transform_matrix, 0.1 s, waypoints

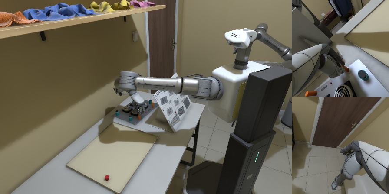R 425 -524 361, 0 0 -100, 100 0 0, 104, tips 9 -10 133, 25 112 135, 7 113 135, -11 113 131. L 473 431 67, 1 0 -100, 91 41 1, 3, tips 17 -41 133, 26 -61 135, 7 -61 135, -11 -44 67. Base. Camera -539 856 819, 78 -38 -49, -46 -89 -5
right matrix: 0.000 1.000 0.000 0.425 1.000 0.000 0.003 -0.524 0.003 0.000 -1.000 0.361; gripper: 0.104; thumb: 0.009 -0.010 0.133; index: 0.025 0.112 0.135; middle: 0.007 0.113 0.135; ring: -0.011 0.113 0.131
left matrix: -0.407 0.913 0.005 0.473 0.913 0.407 0.002 0.431 0.000 0.005 -1.000 0.067; gripper: 0.003; thumb: 0.017 -0.041 0.133; index: 0.026 -0.061 0.135; middle: 0.007 -0.061 0.135; ring: -0.011 -0.044 0.067
base: 0.000 0.000 0.000

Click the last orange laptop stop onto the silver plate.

right matrix: 0.000 1.000 -0.001 0.428 1.000 0.000 0.001 -0.522 0.001 -0.001 -1.000 0.361
left matrix: -0.399 0.917 0.000 0.473 0.917 0.399 -0.002 0.431 -0.002 -0.001 -1.000 0.065; gripper: 0.005; thumb: 0.017 -0.040 0.133
